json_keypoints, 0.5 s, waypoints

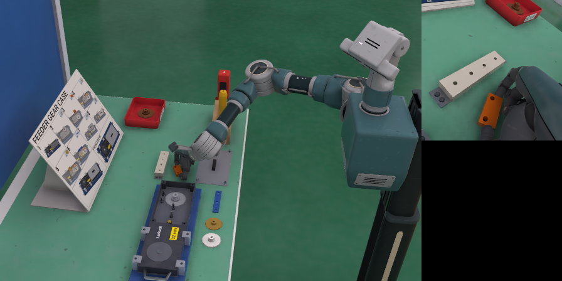R 617 -137 -1, 24 10 -97, 39 -92 0, 25, tips 16 19 107, 16 75 107, 6 44 68, -10 40 60, -21 40 54. Base. Camera 400 1291 1236, 6 -79 -60, -99 -10 3
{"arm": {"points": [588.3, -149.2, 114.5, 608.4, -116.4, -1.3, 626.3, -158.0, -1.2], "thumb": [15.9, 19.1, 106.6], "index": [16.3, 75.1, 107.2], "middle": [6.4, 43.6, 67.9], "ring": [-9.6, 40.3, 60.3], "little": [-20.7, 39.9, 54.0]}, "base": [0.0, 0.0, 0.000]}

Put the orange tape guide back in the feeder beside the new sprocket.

{"arm": {"points": [587.6, -149.3, 137.6, 610.6, -123.2, 21.7, 622.7, -151.3, 21.8], "thumb": [16.3, 26.9, 105.2], "index": [17.5, 67.9, 105.2], "middle": [6.5, 44.6, 63.4], "ring": [-10.5, 42.0, 55.8], "little": [-21.1, 40.8, 51.1]}, "base": [0.2, 0.1, 0.000]}
